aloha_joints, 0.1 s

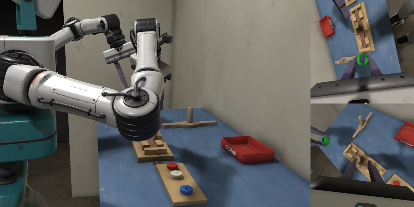R joints 76 43 -50 118 -91 93 50, 437 -93 156, 24 42 -88, 41 -86 -30, 45. L joints 120 48 -97 120 -78 75 148, 431 117 171, 31 -24 -92, -91 22 -36, 41. Torso joints 297. Base. Camera 128 -975 375, 33 92 -23, 94 -33 2
[2.102, 0.834, -1.688, 2.103, -1.355, 1.307, 2.585, 0.32, 1.319, 0.745, -0.871, 2.067, -1.593, 1.626, 0.868, 0.35, 0.297, 0.000, 0.000, 0.000]

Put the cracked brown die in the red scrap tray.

[2.100, 0.835, -1.689, 2.105, -1.358, 1.303, 2.586, 0.24, 1.429, 0.660, -0.977, 2.059, -1.628, 1.657, 0.926, 0.35, 0.298, 0.000, 0.000, 0.000]
